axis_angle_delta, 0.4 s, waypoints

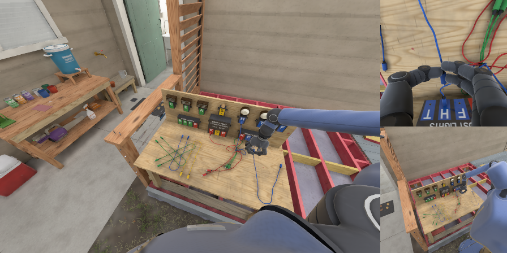R 540 -596 91, 1 -4 -100, 66 76 -3, 0, tips 0 -14 158, 15 3 159, -15 14 160. Camera 134 -28 913, 68 -14 -72, -21 -98 -1

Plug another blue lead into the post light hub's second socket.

position: 7.6 0.0 -2.0; rotation: 0.26 -0.47 0.85 4.6; gripper: 0.0; thumb: 0.0 1.0 -0.6; index: 0.0 -0.8 -0.4; middle: 0.0 -1.0 -0.4
